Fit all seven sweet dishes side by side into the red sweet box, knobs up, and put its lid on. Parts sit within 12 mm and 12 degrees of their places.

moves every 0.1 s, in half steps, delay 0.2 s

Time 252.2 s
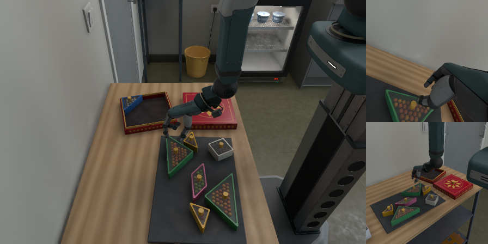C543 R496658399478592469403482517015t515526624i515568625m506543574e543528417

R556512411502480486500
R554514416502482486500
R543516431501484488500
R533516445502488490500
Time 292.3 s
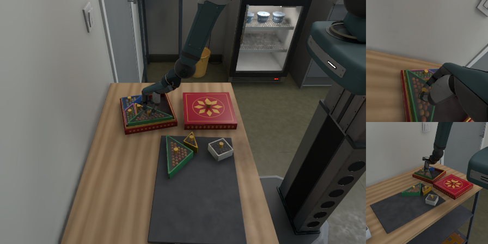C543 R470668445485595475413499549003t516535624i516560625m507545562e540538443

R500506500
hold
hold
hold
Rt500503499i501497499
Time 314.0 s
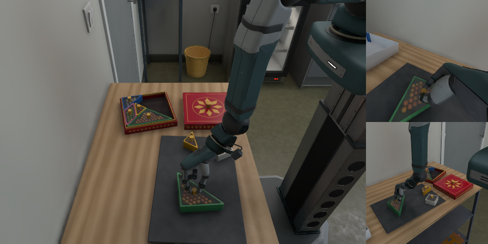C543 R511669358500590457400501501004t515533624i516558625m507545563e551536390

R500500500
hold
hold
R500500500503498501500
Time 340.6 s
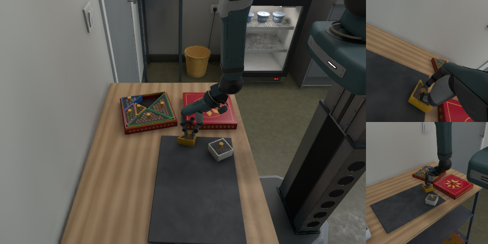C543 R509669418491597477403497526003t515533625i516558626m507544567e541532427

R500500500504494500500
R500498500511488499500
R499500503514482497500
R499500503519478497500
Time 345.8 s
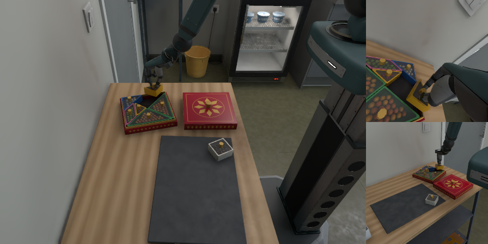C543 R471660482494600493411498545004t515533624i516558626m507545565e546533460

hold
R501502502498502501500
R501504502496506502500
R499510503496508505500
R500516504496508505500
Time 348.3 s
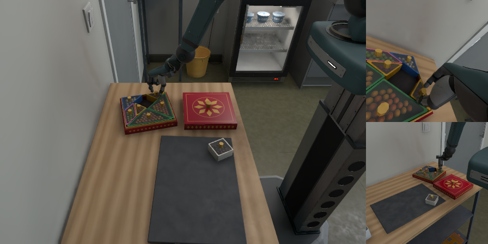C543 R473671484490599490414496551017t515524625i515568626m507544568e544543462

R500484500
R507472492502498504500m500500502
R518460477507492510500
R536458457514486515500
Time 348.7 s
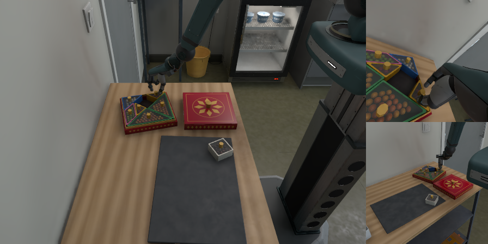C543 R473668484489599491414496551015t516526625i515568626m507543573e545542462

R556464433518480518500
R566476419518478518500
R571482410516476514500
R571488410514476511500
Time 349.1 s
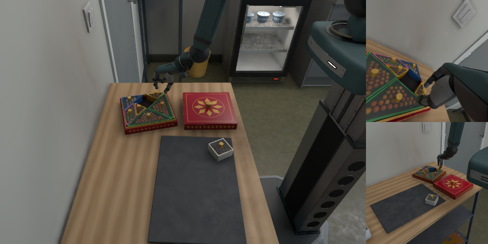C543 R482660473479598499410481540015t516526625i515568626m506543574e545532458

R573492409513476509500
R573496409513474504500
R573498409512474501500
R570498408510474497500
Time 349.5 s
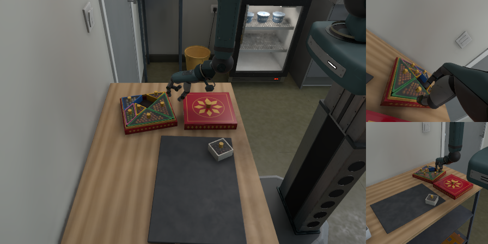C543 R495658458471596505407471524015t516526625i515568626m506543574e544528450

R568500409510472493500
R568502409510470488500
R569504411509468487500
R565506413510468484500
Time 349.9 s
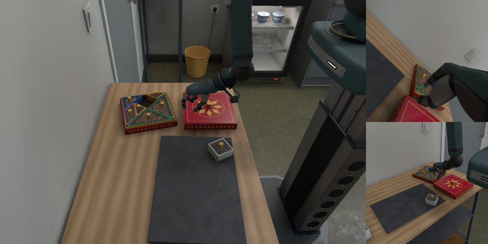C543 R512657437472596508404472500015t516526625i515568626m506543574e543527439

R563508416510468484500
R558512421509468482500
R554514425509468482500
R548516435510472484500
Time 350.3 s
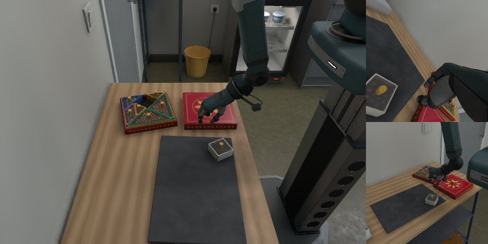C543 R526659420481598510404484475015t516526625i515568626m506543574e543525425

R539516449507476487500
R528518463504484491500
R515518477502490495500
R507514487501494497500
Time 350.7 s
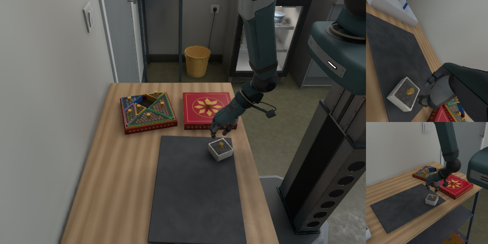C543 R535662408489598513410495457015t516526625i515568626m506543574e545525413

hold
R501502497
hold
hold
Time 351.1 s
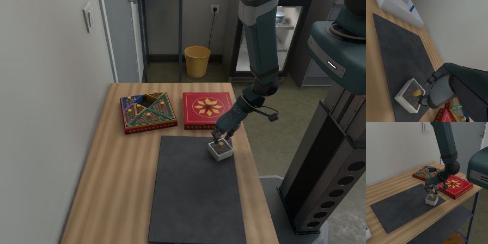C543 R537664406490599514412497453015t516526625i515568626m506543574e545527409

hold
R500506500
R502514499
R502520499
R500522500t499507500i500494500
R500518500t499511500
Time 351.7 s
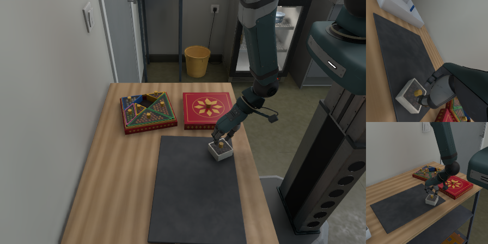C543 R537666405490599514412497453015t516526625i515568626m506543574e545529409

R500512500t500506500i500493500
Rt500505500i500493500
Rt501503499i501495499
Rt501507497i501493497m500500497
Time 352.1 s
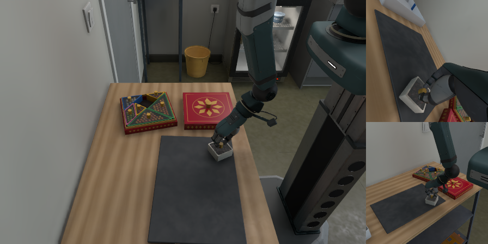C543 R537670405490599513412497453004t515534625i515562626m506543574e544533408

hold
Rt500509498i501492498m500500497
Rm500500497
Rm500500497
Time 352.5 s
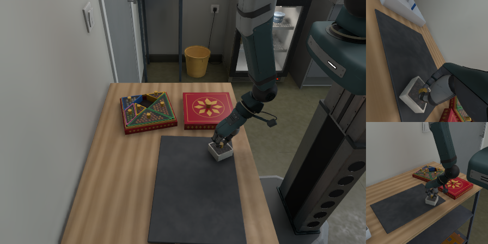C543 R537670405490599513412497453002t515535624i516560625m506544572e544533408

R498500501499502498500t501508498m500500497
R500500500496506497500
R500500500492512497500m500500497
R500500500488518495500
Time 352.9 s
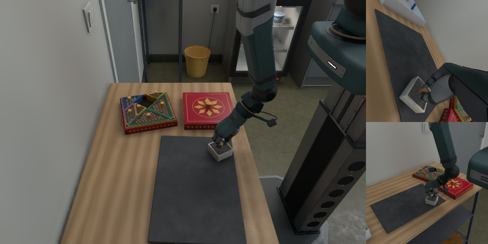C543 R537670405490599513411498454002t515535625i515560626m506544568e544533409

R500498500485522492500
R500498500481526494500
R500500500479528495500
R502502499479530495500
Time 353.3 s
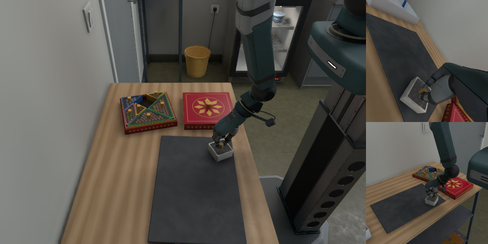C543 R537670405495600506406498465002t514535625i515560626m506544565e544532409

R501500497478530496500
R502500499479530497500
R500500500479528497500
R500502500478528500500
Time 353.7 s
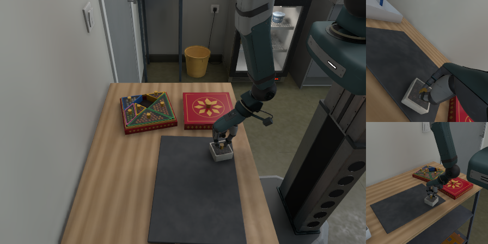C543 R537670404499600491401497486002t514535625i515560626m506544565e543533410

R502502499476528501500
R502502499476528501500
R500502500478526500500
R500502500478526500500
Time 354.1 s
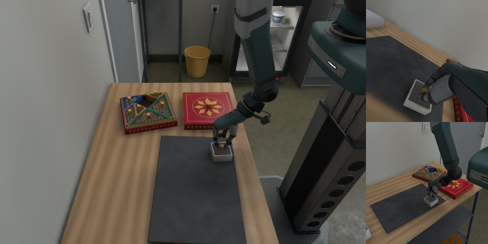C543 R537670403496597475400498508002t514535625i515560626m506544565e542537411

R500502500478524500500
R502502499482518500500
R502502499489512501500
R500500500494508501500t503508498m500501499
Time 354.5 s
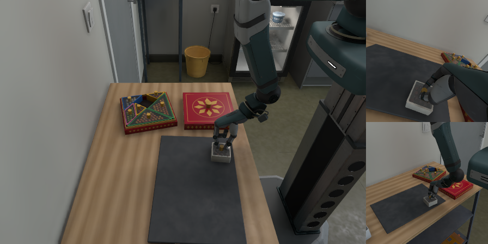C543 R537670402490592462403500525002t514535625i515560626m506544565e541541412

R500500500496504500500
hold
hold
R500500500502498499500
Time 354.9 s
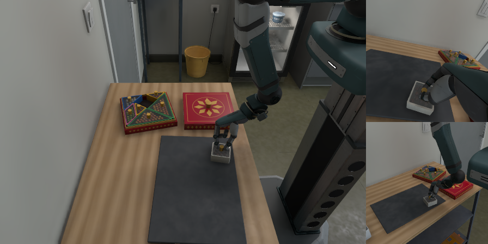C543 R537670402487589456405502533002t514535625i515560626m507544565e541542412

R500500500504496500500
R499500498509490500500
R498498496512486501500
R498496496516482501500
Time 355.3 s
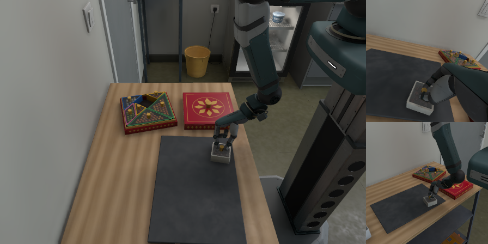C543 R537670402487589456405502531003t514535625i515560626m507545565e541542412

R498496496520478499500
R498494496521476498500
R498488496520476499500
R500480496516480501500
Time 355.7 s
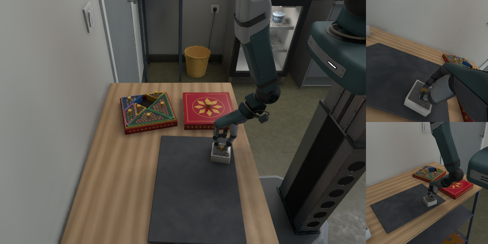C543 R537670402492594466402499519003t516535625i515560626m507545565e542539411

R501468497509486500500
R502456499504494500500
R496448502
R479452520500508500500
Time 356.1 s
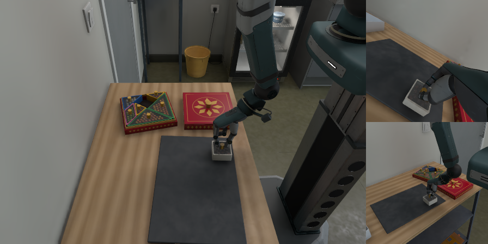C543 R537666402496597476400497504003t516535625i515560626m507545565e544531410

R459462539499516498500
R441472557500520500500
R430480569500522500500
R424484575500524500500
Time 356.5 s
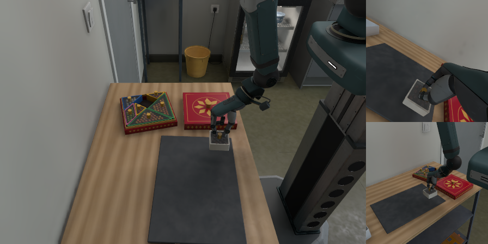C543 R534657404496597477400497507003t516535625i515560626m507545565e547520415

R423488578500522500500
R424492579500520500500
R424494579500520500500
R423496578500518500500
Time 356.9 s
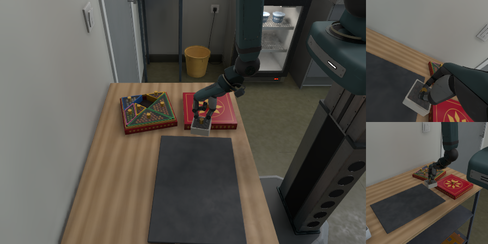C543 R519653418492597477403498524003t516535625i515560626m507545565e547515428

R423496578501516502500
R424498579501514502500
R426500578500514500500
R424502579500514500500
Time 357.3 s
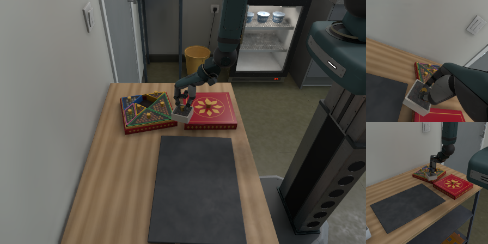C543 R502652434490597479407498537003t516535625i515560626m507545565e548515438

R424504579501512502500
R424506579501512502500
R425508577500510500500
R429512572500510500500
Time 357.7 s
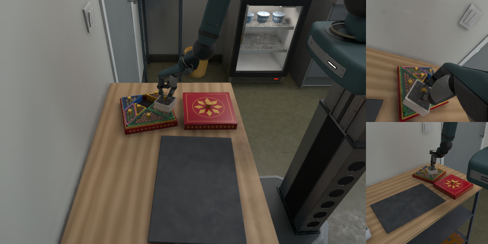C543 R486652450487597480411498546003t516535625i515560626m507545565e547519446

R437516566501508502500
R450518552501506502500
R463520541501504502500
R481522523
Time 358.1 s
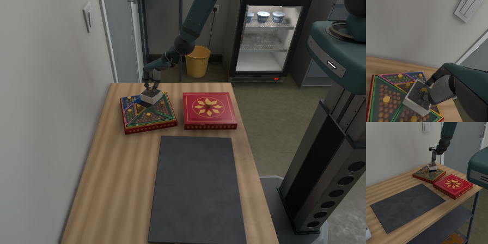C543 R468655467486597481415498553003t516535625i515560626m507545565e545529453

R494520510
R499512503
R500504500
R500502500
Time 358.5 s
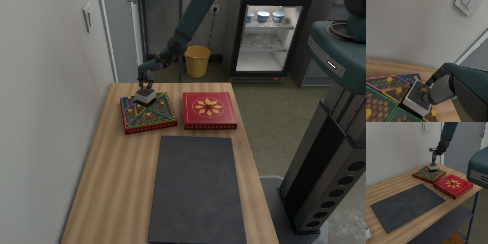C543 R463659472485597482417498555003t516535625i515560626m507545565e543536455

hold
Rt500508498
hold
hold
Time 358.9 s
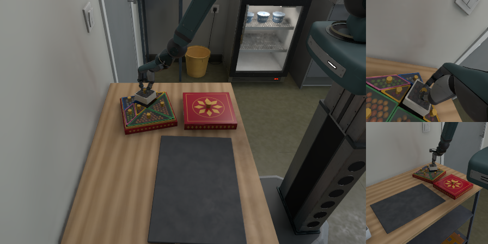C543 R463660472485597482417497555003t516535625i515560626m507545565e543537455

R501502497503498501500
R500508496505494502500
R500518496
R501526497503496501500
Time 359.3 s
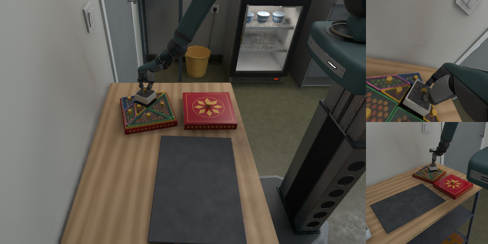C543 R463660472485597482416497554003t515535625i515560626m507545565e543537455

R502532499
R501532502
R501530502
R501524502
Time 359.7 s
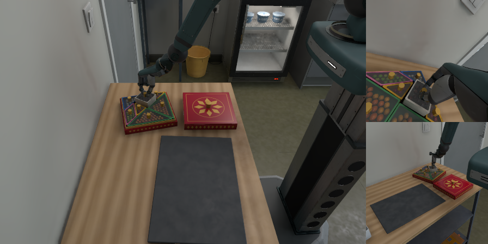C543 R463665472485598484415495552003t515535625i515560626m507545565e542541455

R500514500
R500506500
hold
hold
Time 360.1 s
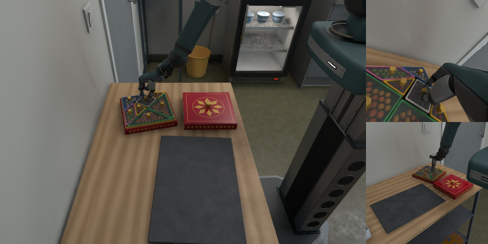C543 R463670472485598484415495552003t515535625i515560626m507545565e542546455

hold
Rt500504499i501496499
Rt500501500i500500501
R500500500500500500500t500498500i500502500
Rt500496500i499504499
Rt500490500i499508499m500500502
Rt500492499m500499505
Rt500496500i500503500m500500504
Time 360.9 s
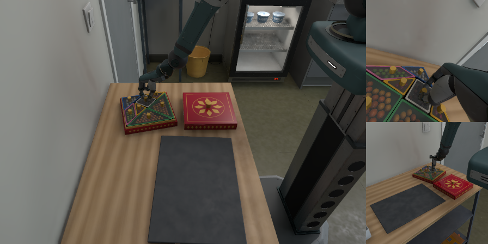C543 R463670472485598484415495552008t515532625i515563626m507545565e542546455

Rt500499500m500499506
R500496500m500500505
R500490500t500501500i500499500m500499504
R501482502m500500502
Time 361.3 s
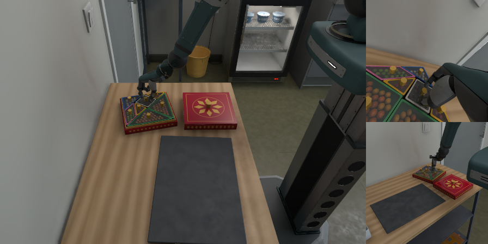C543 R463670472485598484415495552016t515525625i515569626m507544571e542546455

R503476501
R500476500
R500482500
R500490500
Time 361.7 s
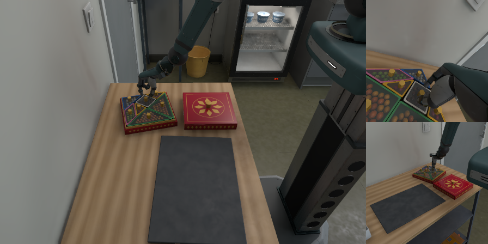C543 R463666472484598485415495552015t515526625i515568626m507543574e542543455

hold
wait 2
Rt500499500i500501500m499500501
Rt500491501i500511502m499501510
Rt500477501i503523501m498514535
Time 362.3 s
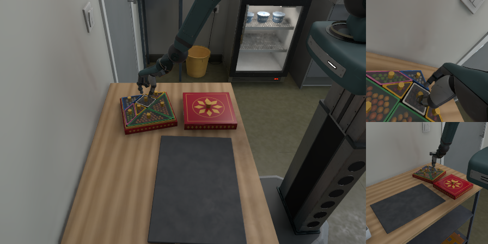C543 R463664472485598484415495552014t515526625i515568626m507543574e543541455

Rt500468499i506530499m498537547
Rt500471497i505523497m499557536
Ri506515497m502543515
Rm502527502
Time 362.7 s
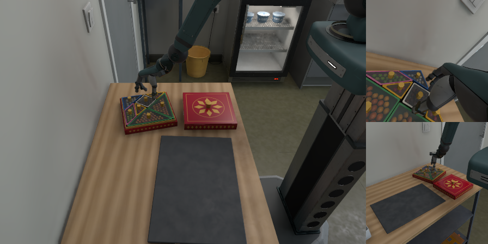C543 R463664472485598484415495552067t515500626i519597627m504567618e543541455

Rm502512499
Rm501506500
R504500500t500511501i500488501m500488500
R514500497m500488500
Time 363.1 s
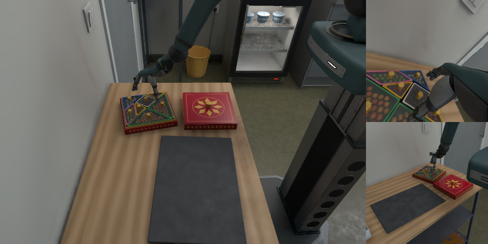C543 R463664472485598484415495552096t515488623i524605624m506605625e543541455

R531498495502500504500t500514501i500488500m500489500
R550498492506498508500t500512500i500490500m500488500
R563498491509496513500t500512500i500489500m500488500
R569498490510496515500t500512500i500489500m500488500
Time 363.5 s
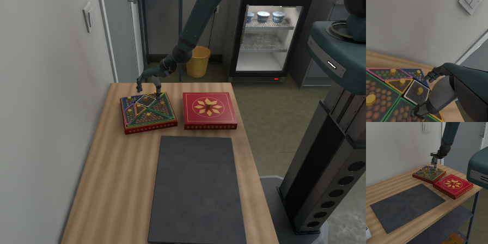C543 R468664471483597486415493552075t515502625i524591626m506592625e543539455

R569498490513496516500t500511500i500490500m500488500
R569498490514494515500t500510500i500490500m500490500
R571498489513494512500t500507500i500494500m500495500
R568498488511496508500t500502500i500496500m500497500
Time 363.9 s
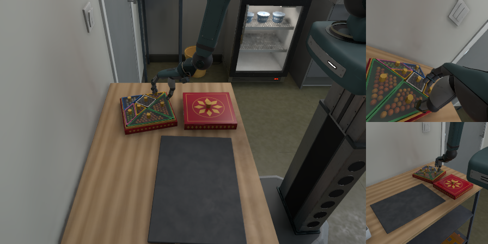C543 R480664470473596492415480548049t515515625i524579626m506578626e544535456

R568498488512496505500t500499500m500499500
R567498490510496502500t500503499i500497499m500497499
R567498490508496494500t500501500i500499500m500499500
R565498491505496488500t500502500
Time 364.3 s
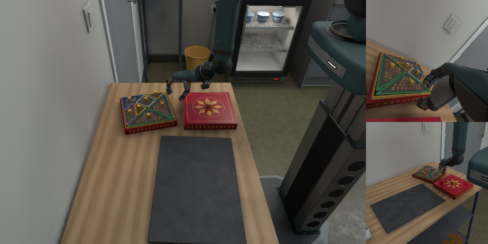C543 R495663468467594500415470543037t515520625i523572626m506572625e544534457

R564498490503496485500i500501500m500501500
R564498490502496481500
R565498491500498478500
R563498492498498479500
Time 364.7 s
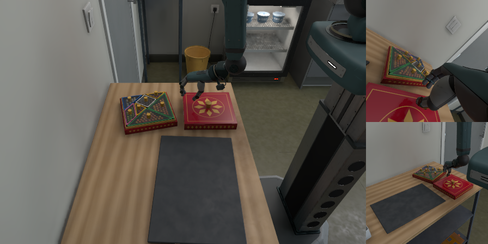C543 R509662466473596503412474539034t515522624i523571626m506571625e546531458

R559502492498498479500
R553506493498498479500
R543508496497498481500
R526508498498498487500
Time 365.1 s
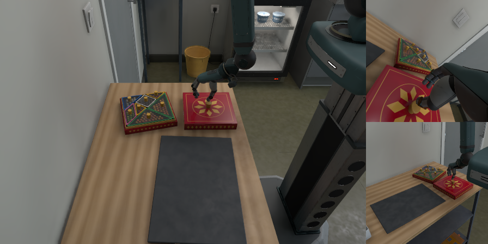C543 R525663464490599502408490537034t515522624i523571625m506572625e548526459

R513508500
R504506500
hold
hold
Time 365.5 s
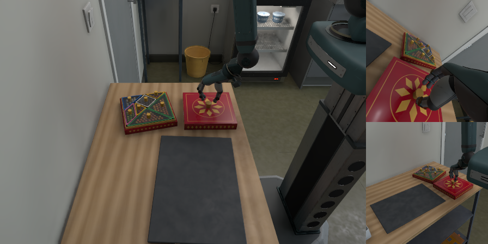C543 R530664464497600501407497536034t515522624i523571625m506572625e548525460

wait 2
R500508500
R500516500
R500524500
R500528500499500498500t500506500i500495500m500495500
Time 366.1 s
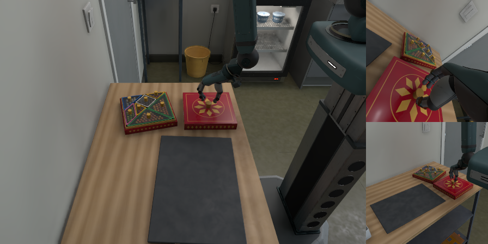C543 R530665464497600501407497536034t515522624i523571625m506572625e548526460

R500522500t500512500i500488500m500489500
R500514500t500512500i500488500m500488500
R500506500t500501500i500499500m500501500
Rt500503498i500502499m500503499
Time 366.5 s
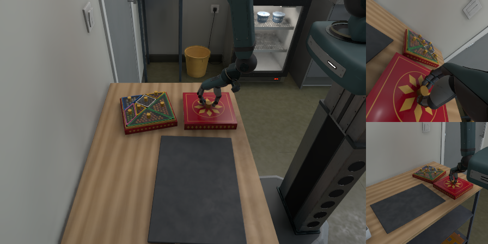C543 R530670464498600501407498536028t515525624i524568625m506569625e547531461

Rt501508496i499499498m500500498
Rt501510496i499497498m500496498
Rt501508498
Rt500508498i499494499m500496499
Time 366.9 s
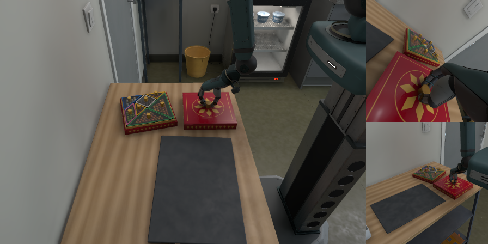C543 R530671463498600501407498536017t515532623i524564625m506564624e546532461

hold
hold
Rt501509498m500496499
R500496500
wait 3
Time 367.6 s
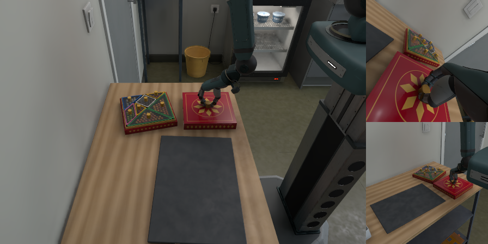C543 R530671464498600501407498536015t515533624i523563625m507563624e546532461

R500490500
R500482500
R502468499t501510497i500493498m499495498
R502452499
R500442500
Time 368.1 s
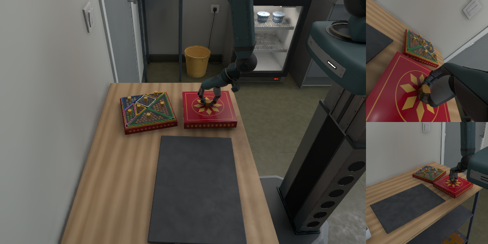C543 R530669464498600501407498536015t515533624i523563625m507563624e547530461

R498440501
R488444499500498500500
R470452499
R443468498500494500500
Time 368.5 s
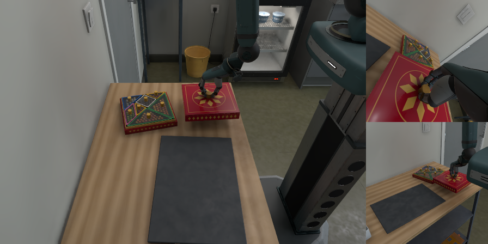C543 R530659464498600501407498536014t515533624i524562625m506562624e551519459

R417480495500490500500
R398490494500488500500
R391492493503488501500
R389494494503488501500
